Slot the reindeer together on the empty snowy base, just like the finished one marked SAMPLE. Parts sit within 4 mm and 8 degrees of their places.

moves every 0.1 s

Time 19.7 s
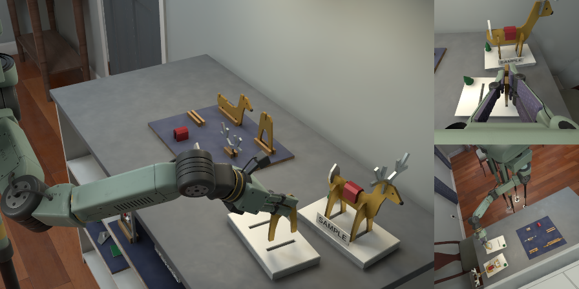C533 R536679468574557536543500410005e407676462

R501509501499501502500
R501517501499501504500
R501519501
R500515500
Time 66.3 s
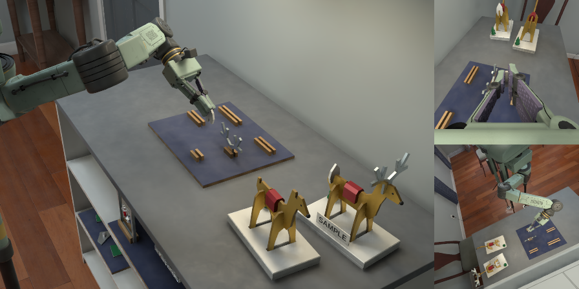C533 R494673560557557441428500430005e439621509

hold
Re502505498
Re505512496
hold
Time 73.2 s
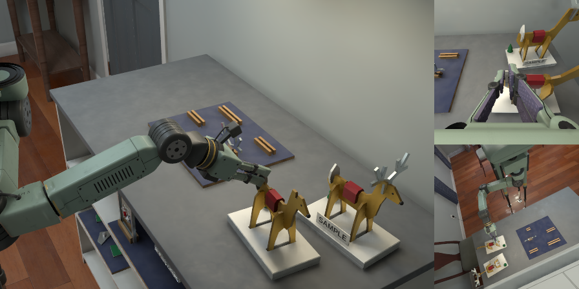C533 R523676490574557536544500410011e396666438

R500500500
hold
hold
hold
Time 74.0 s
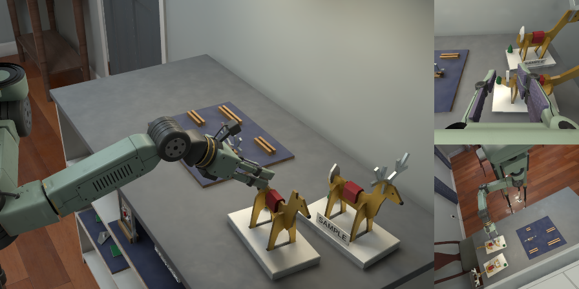C533 R522673489574557536544500410042e396665438

R491475496e493485498
R492479499500504500500
R493483505500510500500
R493490514500515500500
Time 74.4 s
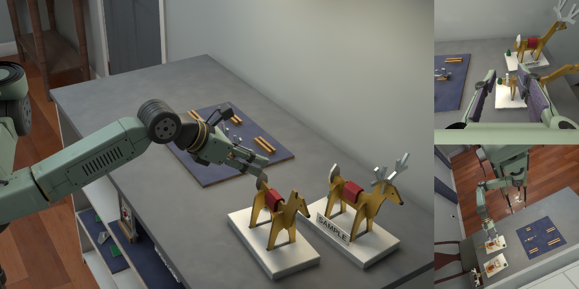C533 R519665489576557531538500407042e393657437

R493492524500518500500
R492496533500519500500
R491498541500520501500
R491500544500520500500
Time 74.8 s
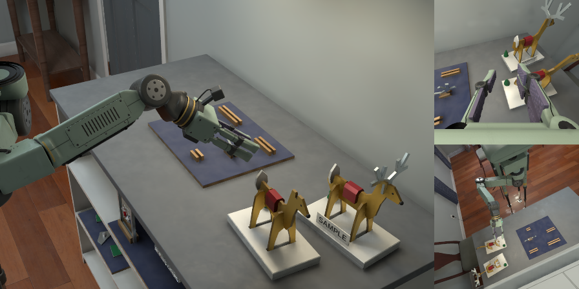C533 R515663502581558509512499401042e397644440

R492501547500520500500
R492503550501520500500
R492504551501520500500
R491506551500520500500e566486546
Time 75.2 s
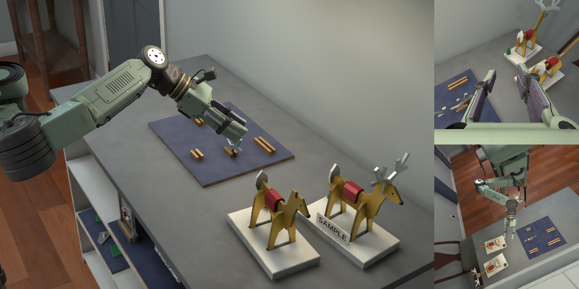C533 R512664521581557487484500401042e417632451

R491507552500521500500e569491556
R492509551500520501500
R491509552500520501500e554482572
R491511552500520500500e546486575
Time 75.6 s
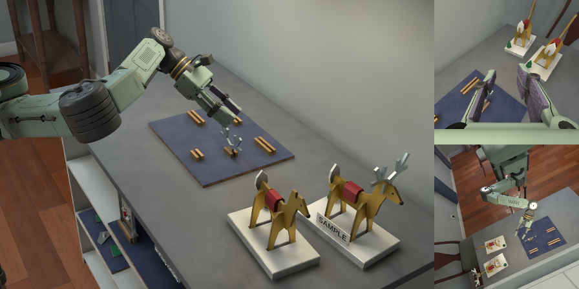C533 R508667543574558464456500410042e443627477

R492512550500520500500
R493515547500520501500e532503572
R493517544500520501500e521495572
R494518540500519500500e510487569
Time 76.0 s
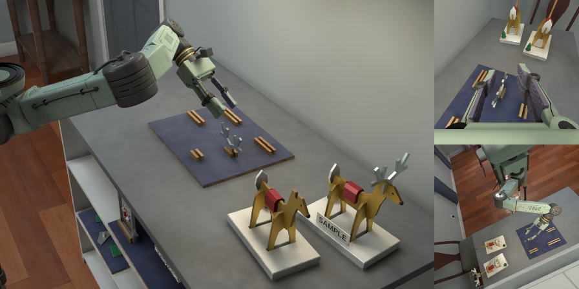C533 R505673562560558444432499426042e456625508

R495518534500519500500e503488563
R496519526501517500500e501495552
R498517516501513500500e500500535
R499513507501509500500e500502520
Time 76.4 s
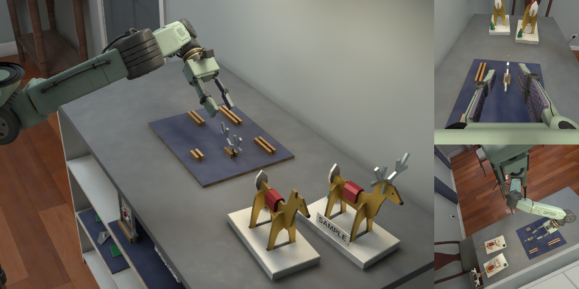C533 R503680573545557431416500445042e457623530

R500510502501506500500e501503511
R500507500500503500500e501502505
R500504499500502500500
R500502500
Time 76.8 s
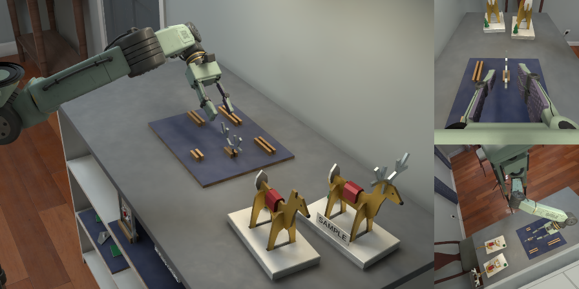C533 R503683574540557429413500451042e457624533

hold
hold
hold
R503509495500500500482
R505519491
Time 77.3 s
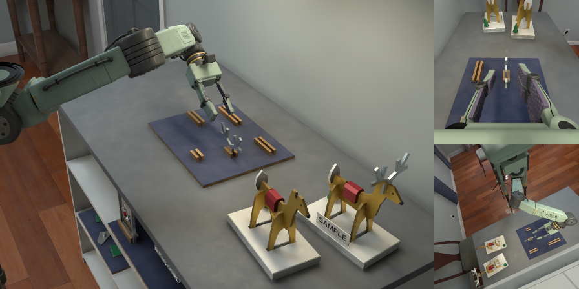C533 R503685573540557429413500451042e457624533

R507527488
R506529489
R505526490
R504520493
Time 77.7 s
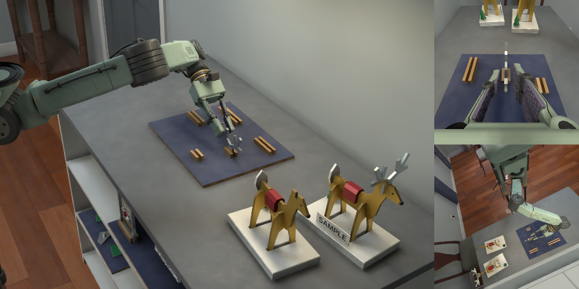C533 R506696569540557428413500451024e459630531

R503512496
R501507498
R500503499
hold
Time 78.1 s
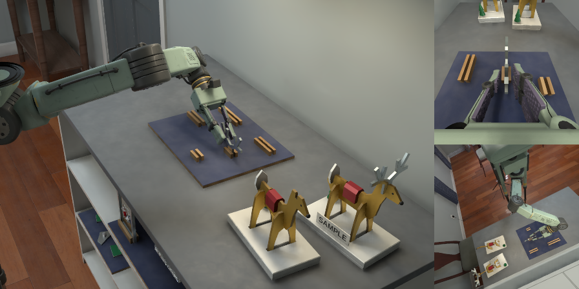C533 R507699567540557428413500451024e460631530

hold
hold
R500500500500499500476
hold
R500500500500500500500
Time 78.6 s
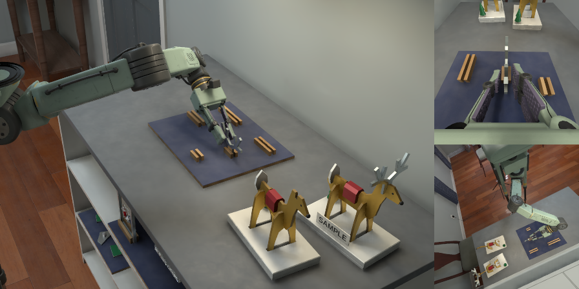C533 R507700567541557429413500450020e460631530

hold
hold
hold
hold
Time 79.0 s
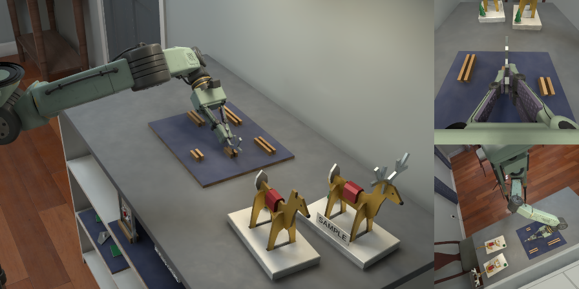C533 R507699567540557429413500451006e460631530

hold
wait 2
R500495500
R500486500
R501475498500497500500
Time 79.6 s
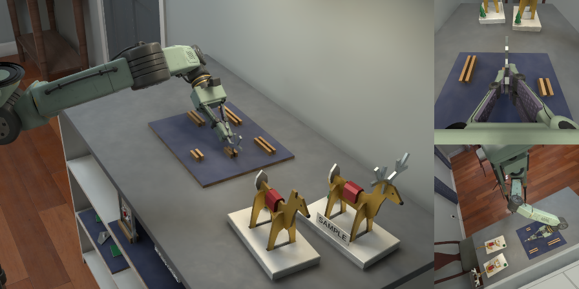C533 R507697568540557429413500451005e460630530

R502466494500493500500
R504460485500488500500
R507459475500485500500
R509461465500483500500e481478443
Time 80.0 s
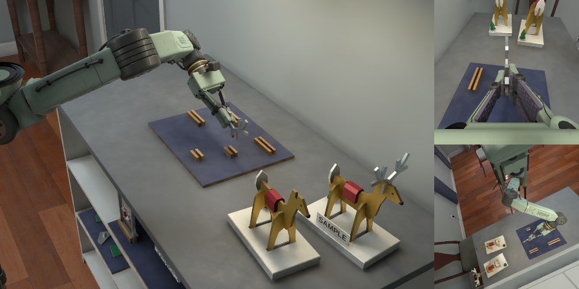C533 R508682562551558436422500438005e454618519

R510465460500483500500e484497432
R511470456500484500500e484512427
R512473454499484500500e480519429
R512475453499485500500e473515434
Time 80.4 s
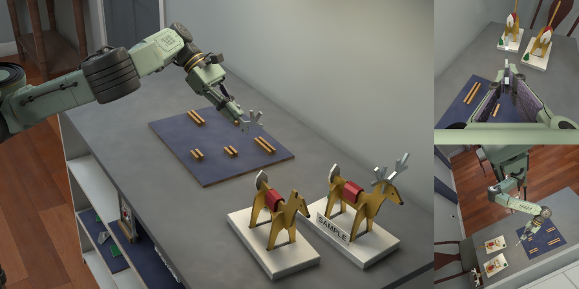C533 R513669545565558450439500421005e447620490

R512476451500485499500e468519435
R512477450500485499500e462518439
R512481451500485499500e462525445
R512482449500485500500e461530449
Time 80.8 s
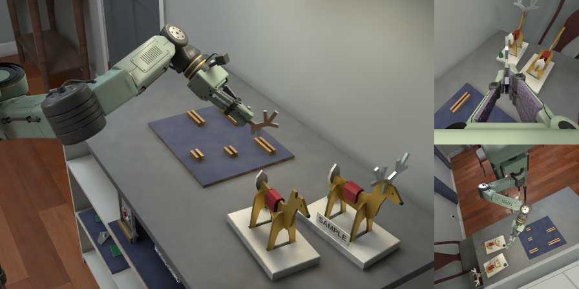C533 R518659524574558466458500409005e432627465

R512483449500485500500e459529455
R512484449500485499500
R511485449500484499500
R511486449500484500500
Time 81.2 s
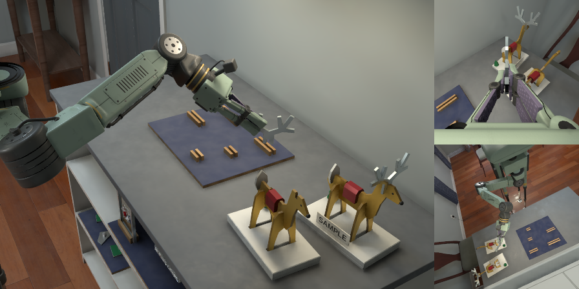C533 R523652503580558483479500402005e415638448

R512487447500484500500
R512488448500484499500
R512489448500483499500
R511491449499482500500
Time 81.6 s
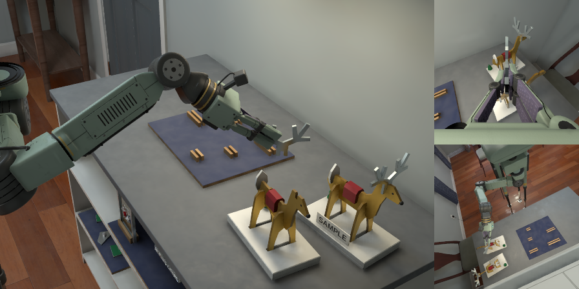C533 R528647482582558502502500400005e404647442

R511493449499481500500
R510496454500482499500
R509499460500483499500
R507501469499484499500
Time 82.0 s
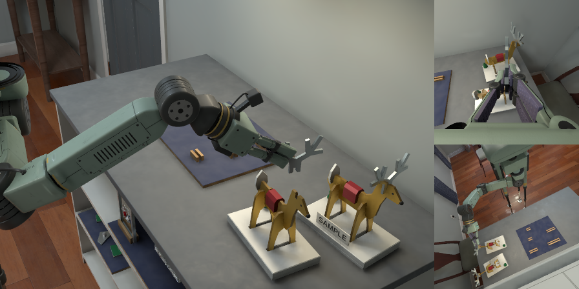C533 R532645462579557523528501404005e406654441

R504503480499487500500
R502503490499491500500
R501503496500495500500
R501503499500497500500
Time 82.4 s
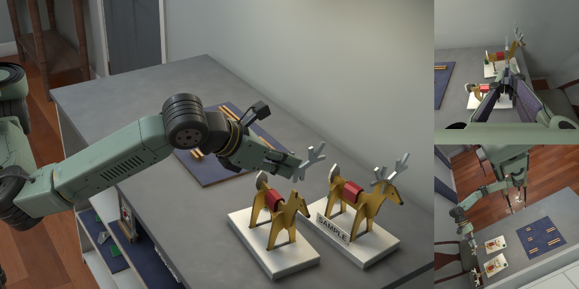C533 R533646456575557534542500409005e410656443

R500502500500498500500
hold
R500500500
hold
hold
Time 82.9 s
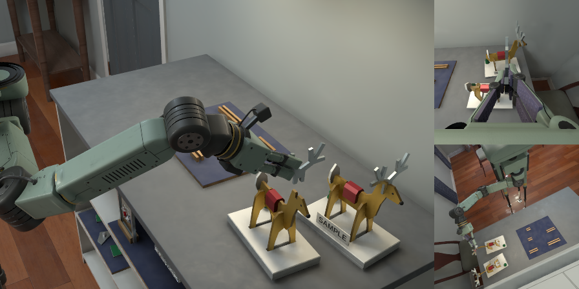C533 R533647457574557536543500410005e410657443

R500509499
R501518499500500499500
R501520499
R501517500
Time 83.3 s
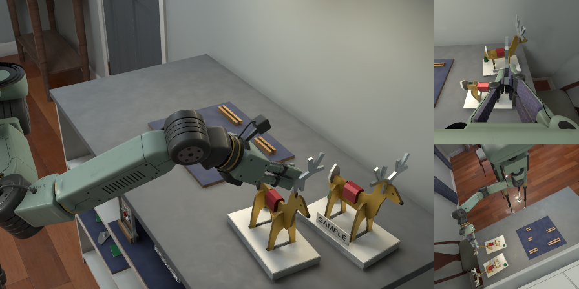C533 R534653456575556536543500410005e409661442

R500513500
R500513500
R500512500
R500510500
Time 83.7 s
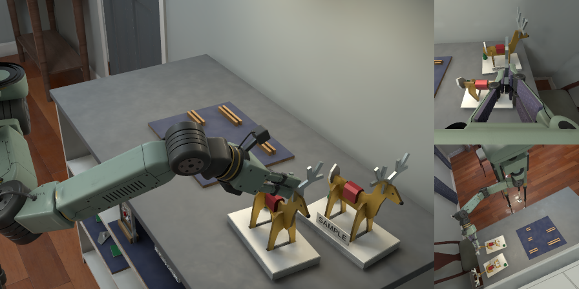C533 R534658456574556536543500410005e408664442

R499507499
R500504499
R500502500
hold
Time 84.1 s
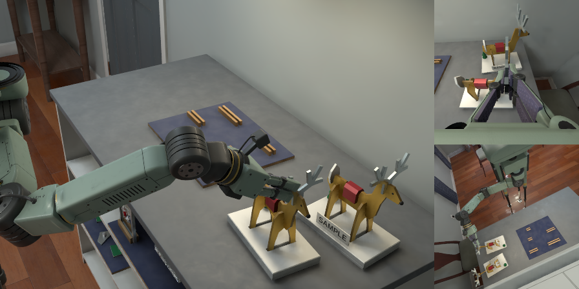C533 R534660456574556536543500410005e408666442

hold
hold
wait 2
R500500500500500500540
R500500500500500500540
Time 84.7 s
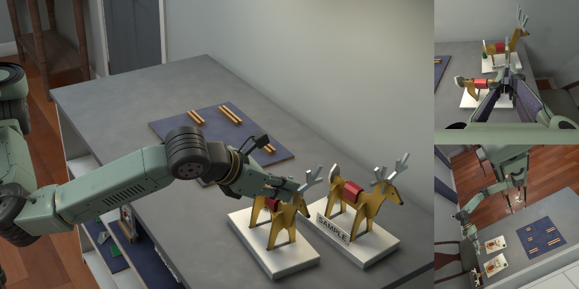C533 R534660456574556536543500410006e408666442

R500500500500500500540
R500500500500500500538
hold
hold
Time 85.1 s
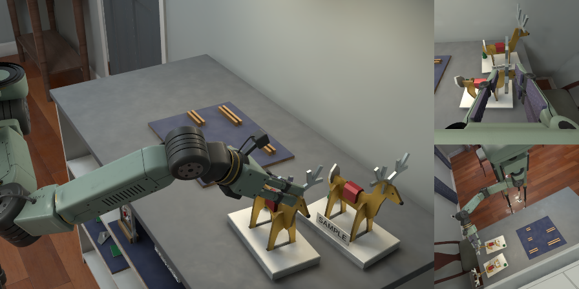C533 R534660456574556536543500410037e408666442

hold
hold
R498494499
R494484497
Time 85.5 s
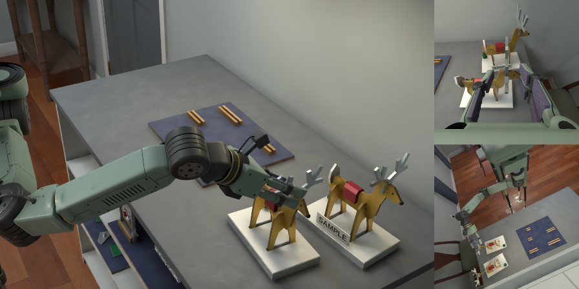C533 R533659456574556536543500410050e408665442

R489473495
R485464493
R482459492
R479459490
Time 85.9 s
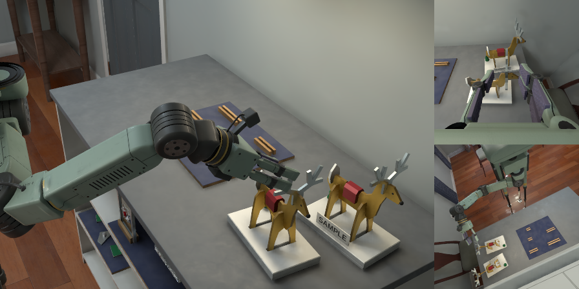C533 R528645453575556536543500410050e405658441

R479464490
R481470490
R486478493
R490485495
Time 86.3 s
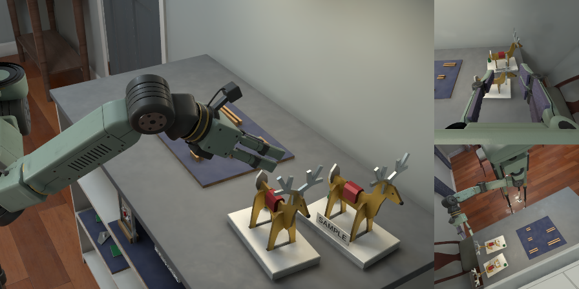C533 R520633449575556536543500410050e402651440

R494492498
R497496498
R499498499
hold
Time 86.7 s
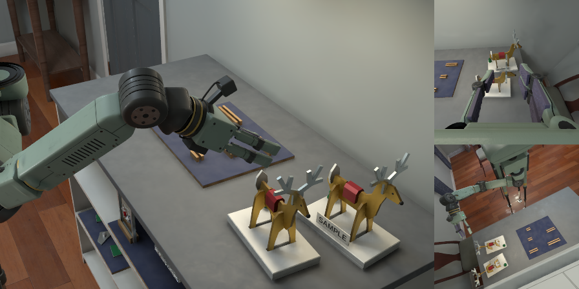C533 R518630449575556536543500410050e401649440

hold
hold
hold
hold
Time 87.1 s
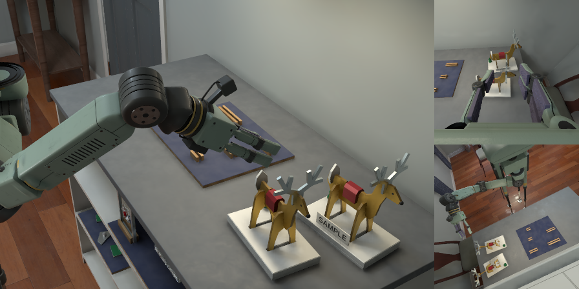C533 R518630449574556536543500410050e401649440

hold
hold
hold
hold
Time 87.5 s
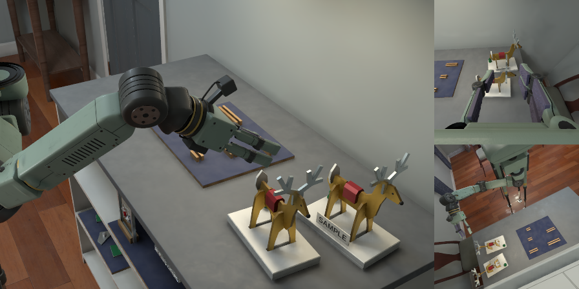C533 R518630449574556536543500410050e401649440

done
